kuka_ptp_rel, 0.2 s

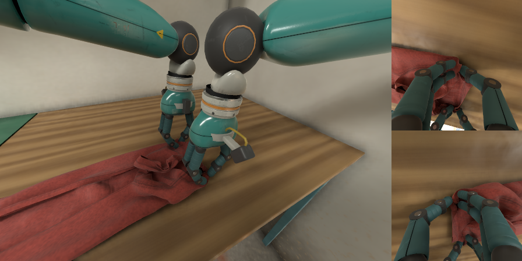R joints 75 41 -78 107 76 -75 -29, 375 -47 19, -4 12 -99, -35 93 12, 9, tips 0 -17 145, 12 10 147, -12 9 146. L joints 87 20 -84 63 -94 83 0, 494 15 19, -6 11 -99, 47 -87 -13, 6, tips 0 13 146, 12 -10 147, -12 -9 147. Torso joints 483. Base. Head -6 34. Camera 196 -9 256, 82 -8 -56, -10 -100 0

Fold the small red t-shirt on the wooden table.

R: PTP_REL {A1 -0.02, A2 -0.04, A3 -0.01, A4 0.07, A5 -0.05, A6 -0.01, A7 0.10}
R: GRIP(0.0)
R: SET_thumb({thumb_x 0.0, thumb_y 1.6, thumb_z 0.0})
R: SET_index({index_x 0.0, index_y -2.7, index_z -0.9})
R: SET_middle({middle_x 0.0, middle_y -2.5, middle_z 0.0})
L: PTP_REL {A1 -0.01, A2 -0.03, A3 0.00, A4 -0.06, A5 0.01, A6 0.00, A7 -0.03}
L: GRIP(0.0)
L: SET_thumb({thumb_x 0.0, thumb_y -3.1, thumb_z 0.3})
L: SET_index({index_x 0.0, index_y 2.5, index_z 0.1})
L: SET_middle({middle_x 0.0, middle_y 2.6, middle_z 0.0})
